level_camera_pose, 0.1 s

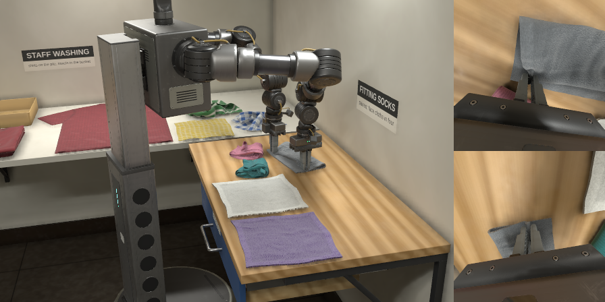R 264 789 1818, 0 100 1, -92 0 -39, 7. L 162 787 1996, 0 100 0, 40 0 -92, 8. Base. Camera 1608, -1 37 93, 100 3 0
R566697704500600501408500461007 L540697749500600500540500408008 B500500500

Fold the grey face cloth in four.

R566698704500600501408500461006 L541697749500600500540501408003
